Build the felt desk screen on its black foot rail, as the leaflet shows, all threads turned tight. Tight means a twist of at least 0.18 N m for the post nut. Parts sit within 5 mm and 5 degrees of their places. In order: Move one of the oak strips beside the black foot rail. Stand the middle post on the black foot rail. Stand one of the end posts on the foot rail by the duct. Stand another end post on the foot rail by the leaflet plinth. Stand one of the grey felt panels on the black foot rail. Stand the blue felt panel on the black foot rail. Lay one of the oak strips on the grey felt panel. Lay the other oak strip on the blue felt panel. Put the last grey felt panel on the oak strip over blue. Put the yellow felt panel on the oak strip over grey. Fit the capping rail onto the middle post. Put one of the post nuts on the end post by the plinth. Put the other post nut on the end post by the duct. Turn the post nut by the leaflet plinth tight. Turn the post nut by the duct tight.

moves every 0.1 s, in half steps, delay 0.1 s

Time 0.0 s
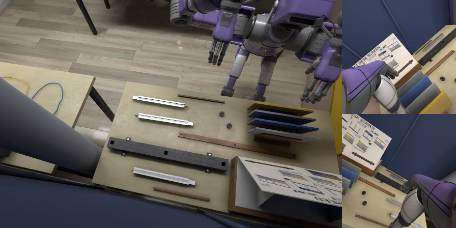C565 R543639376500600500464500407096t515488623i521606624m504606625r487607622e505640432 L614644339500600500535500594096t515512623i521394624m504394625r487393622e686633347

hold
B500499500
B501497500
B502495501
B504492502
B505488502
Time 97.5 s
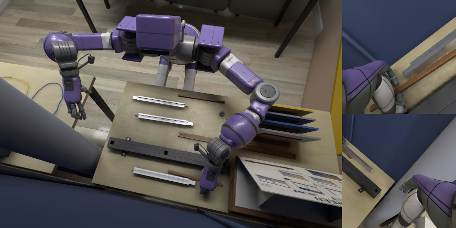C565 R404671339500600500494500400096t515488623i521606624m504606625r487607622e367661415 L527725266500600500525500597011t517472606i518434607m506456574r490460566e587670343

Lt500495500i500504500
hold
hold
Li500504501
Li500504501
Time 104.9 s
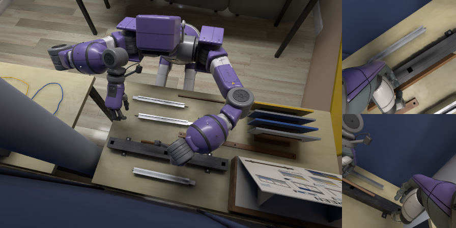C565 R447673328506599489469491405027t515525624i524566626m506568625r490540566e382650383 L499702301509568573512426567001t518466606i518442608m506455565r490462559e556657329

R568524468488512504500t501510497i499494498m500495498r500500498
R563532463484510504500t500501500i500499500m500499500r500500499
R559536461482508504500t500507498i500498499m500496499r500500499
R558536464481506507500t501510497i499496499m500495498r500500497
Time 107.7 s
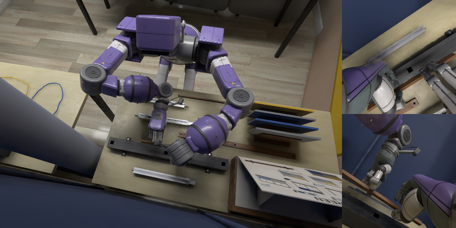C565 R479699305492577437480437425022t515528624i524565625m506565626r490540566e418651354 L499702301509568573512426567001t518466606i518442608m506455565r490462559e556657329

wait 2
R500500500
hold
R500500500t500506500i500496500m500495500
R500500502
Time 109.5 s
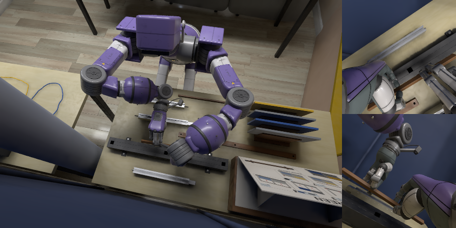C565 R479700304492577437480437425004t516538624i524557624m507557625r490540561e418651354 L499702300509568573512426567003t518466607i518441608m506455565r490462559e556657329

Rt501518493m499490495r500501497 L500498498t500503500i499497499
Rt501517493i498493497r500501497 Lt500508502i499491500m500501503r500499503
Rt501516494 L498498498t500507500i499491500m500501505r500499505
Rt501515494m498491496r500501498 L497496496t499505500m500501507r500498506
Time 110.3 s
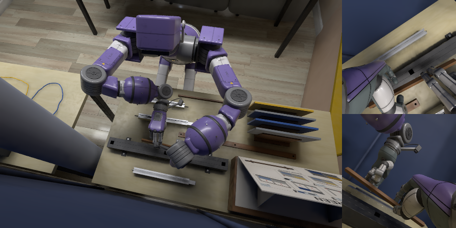C565 R479700304492577437480437425004t516538624i523558625m506556625r490542556e418651354 L499699298509568573512426567017t517476606i517430607m506457573r490460565e554656328

L494474473
Rt501515494 L497480480
L500488488
hold
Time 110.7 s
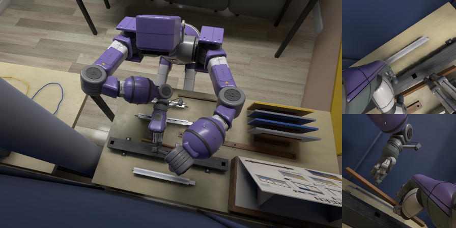C565 R479700304492577437480437425004t516538623i523558625m506556625r490543556e418651354 L498694293509568573512426566017t517476606i517430607m506457574r490460566e548654328

L500500500
hold
R493502505506498499500
R480506515514498498500t500515495
R463508527524498497500
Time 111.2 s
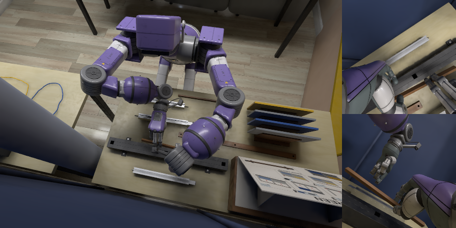C565 R479700305493578438480438424004t516538623i523558625m506556625r490543556e417651354 L498694293509568573512426567017t517476606i517430607m506457574r490460566e547654328

R451514537532496496500
R445516542536494495500t500514494m500492496
R441518543538494497500t500514495i499494498
R443518540538494497500t500513495m500493496
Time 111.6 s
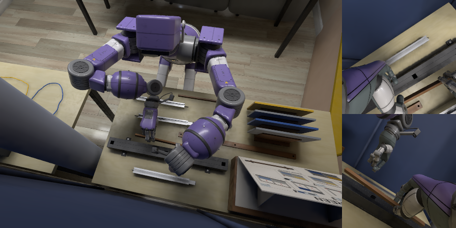C565 R469704313496590456481456412004t516538624i523557625m506556625r490543556e403650362 L498694293509568573512426567017t517476606i517430607m506457574r490460566e547654328

R443520538538496495500
R445522542536496495500
R448522546534494495500t500514495e446500560
R457526542528494496500t500515494i499493497m499492496
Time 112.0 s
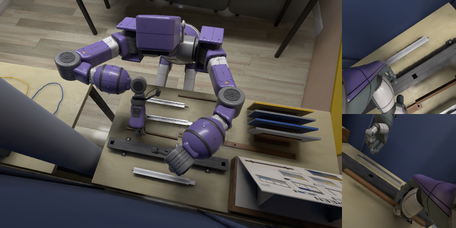C565 R458708322501598481484481403004t516538624i523557625m506556625r490543556e389650374 L498694293509568573512426567017t517476606i517430607m506457574r490460566e547654328

R474530528516496498500
R486530514508498499500
Rt500516494i499492497m500491496
Rt501518493m500490496
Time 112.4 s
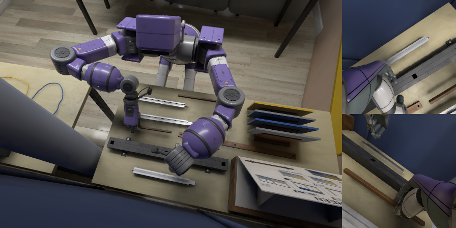C565 R451714329503600495487495401004t515538623i524557625m505556625r490543556e382653381 L498694293509568573512426567017t517476606i517430607m506457574r490460566e547654328

Ri498491497
Rm499490495
R500500500r500496501
hold
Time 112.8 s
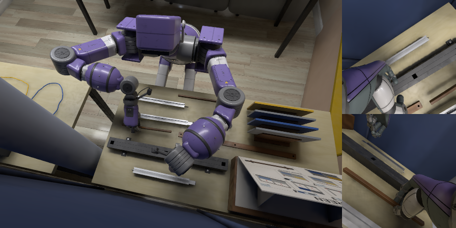C565 R451715330503600495487496401004t515538623i523557625m506556625r490543556e382653381 L498694293509568573512426567017t517476606i517430607m506457574r490460566e547654328

Rr500496502
Rr500498502
Rt500518493
hold
hold
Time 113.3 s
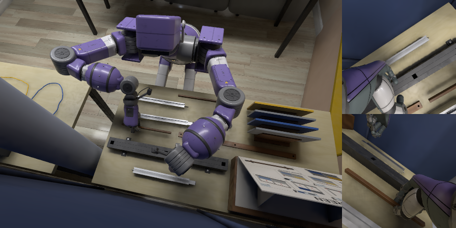C565 R451715330503600495487495401004t515538624i523557625m505556625r490538559e382653381 L498694293509568573512426567017t517476606i517430607m506457574r490460566e547654328

hold
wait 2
R500516500500502498500
R500530498501504496500
R500530498
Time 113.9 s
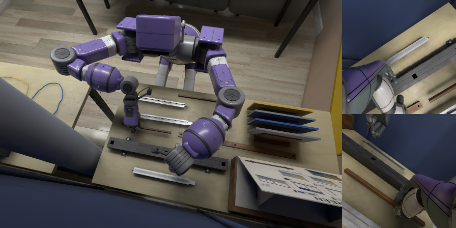C565 R451716330504600495486495401004t515538624i523557625m505556625r490538559e382654381 L498694293509568573512426567017t517476606i517430607m506457574r490460566e547654328

R500522500
R500514500
hold
R500504500
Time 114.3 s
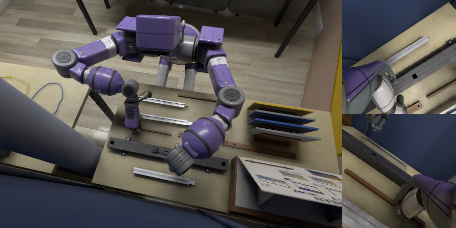C565 R451720329505600495485496401004t515538624i523557625m505556625r490538559e382657380 L498694293509568573512426567017t517476606i517430607m506457574r490460566e547654328

hold
Rt500514495i499493498m500493497
R500502500t500505499i500498499m500497499
Rt500499500i500501500m500501500
Rt500499500i500501500m500501500
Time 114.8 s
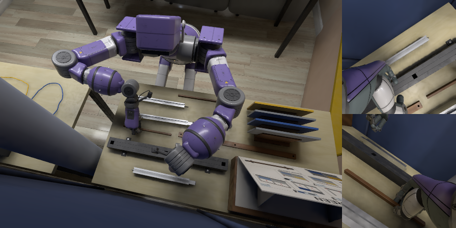C565 R451720329505600495485496401005t515537624i523558625m505556625r490538559e382657380 L498694293509568573512426567017t517476606i517430607m506457574r490460566e547654328

R500502502t500498500i500502500m500502500
R500500502t500497500i500502500m500502500
Rt500493500i500506500m500507500r500500501
Rt500490500i500507500m500509500r500501504
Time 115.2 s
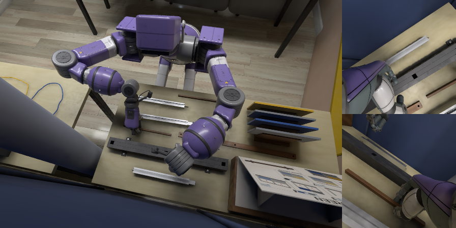C565 R451720329505600496485496401010t515535624i523560625m505559625r490538559e382657380 L498694293509568573512426567017t517476606i517430607m506457574r490460566e547654328

R500496500t500490500i500505500m501507500r500501505
R500476500t500492500m501503500
R502458498498502502500t500497501r500501503
R507460493497508505500t500501501r500501502
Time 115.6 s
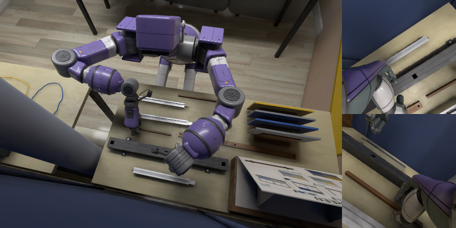C565 R451717329505600495485496401027t515525624i523566625m506567625r490539564e382656380 L498694293509568573512426567017t517476606i517430607m506457574r490460566e547654328

R515472490495516507500r500501502e536466469
R523480491493522509500t500503500e552470452
R527480494493524509500e558474450
R524466501501524504500e550470465
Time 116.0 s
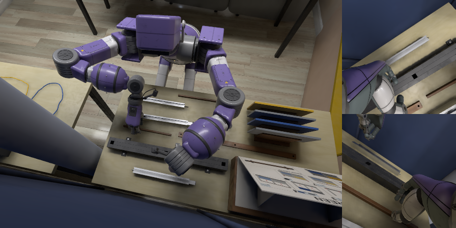C565 R455711328499600491473491404025t515527625i523566625m506567625r490540566e388649375 L498694293509568573512426567017t517476606i517430607m506457574r490460566e547654328

R515446504506522499500e531464488
R493430505510516497500e497482510
R474428504513508494500e472496528
R468438504511502494500
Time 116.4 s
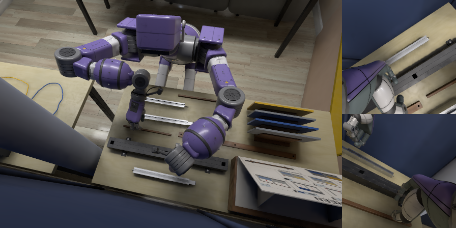C565 R456699329498600496460495408024t515527624i523566625m506567625r490540566e394644371 L498694293509568573512426567017t517476606i517430607m506457574r490460566e547654328

R475452506 L500500500
R486474504
hold
hold
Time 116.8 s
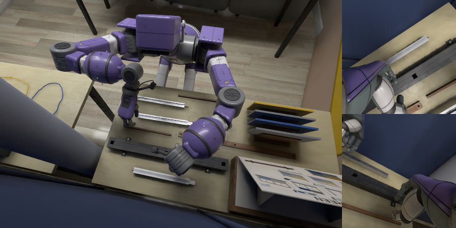C565 R451691329500600500460500408024t515527624i523566625m506567625r490540566e389643377 L498694293509568573512426567017t517476606i517430607m506457574r490460566e547654328

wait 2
R502502502502500498500
R507506505505502493500
R512512511508504485500
R518518516511506476500e491508507
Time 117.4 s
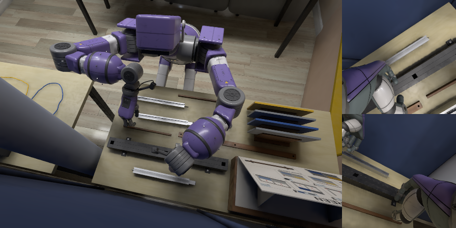C565 R452691330502600501459502409024t515527624i523566625m506567625r490540566e389643377 L498694293509568573512426567017t517476606i517430607m506457574r490460566e547654328

R527522522516510470500e487510508
R535522532521514463500e487514508
R541520537528518456500e485524506
R548514542533524449500e479524511
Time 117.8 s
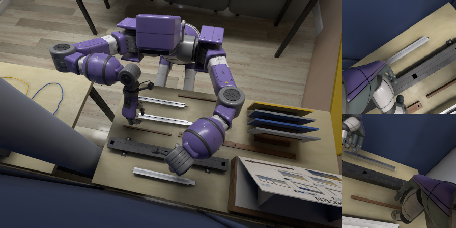C565 R458695335524596511455521413024t515527624i523566625m506567625r490540566e387645378 L498694293509568573512426567017t517476606i517430607m506457574r490460566e547654328

R555506545538530442500e480526513
R559496546544534437500e478526517
R563482546551540432500e474532520
R564464542559548427500e473534524
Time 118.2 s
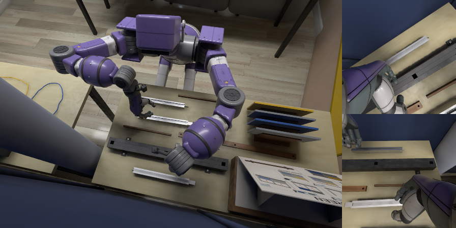C565 R471696345563573525456561434024t515527624i523566625m506567625r490540566e383651381 L498694293509568573512426567017t517476606i517430607m506457574r490460566e547654328

R561444532564552426500e475534522
R553426519574558423500e475538526
R540410500582562420500e476538530
R524398481588562419500e472540534
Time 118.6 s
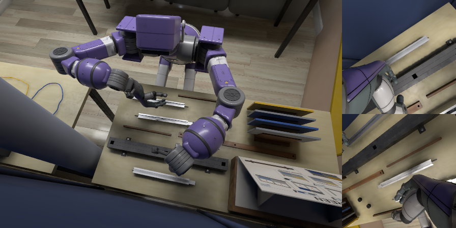C565 R485683351597518515484598485024t515527624i523566625m506567625r490540566e378658385 L498694293509568573512426567017t517476606i517430607m506457574r490460566e547654328

R502392459591564417500e477538536
R477396437599566413500e477536540
R450408418603564413500
R424424406607564410500
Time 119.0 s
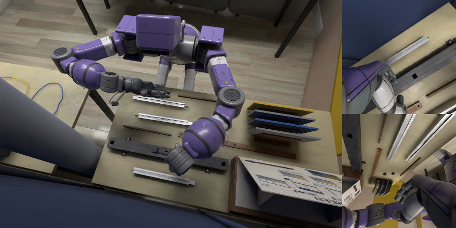C565 R486659342587467462547578541024t515527624i523566625m506567625r490540566e373665393 L498694293509568573512426567017t517476606i517430607m506457574r490460566e547654328

R404452402607564412500
R387480403607564412500
R381508416602560417500
R375534431598560418500e489520538
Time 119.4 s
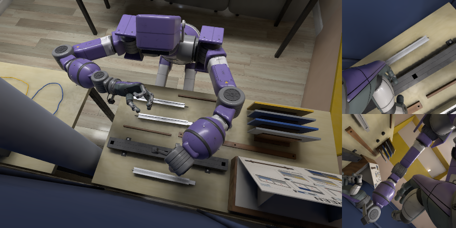C565 R466649320535481408593496537024t515527624i523566625m506567625r490540566e370670401 L498694293509568573512426567017t517476606i517430607m506457574r490460566e547654328

R382552452590558425500e491520534
R389566473585558432500e494514529
R402568493576556439500e495508525
R415570512569552446500e495506525
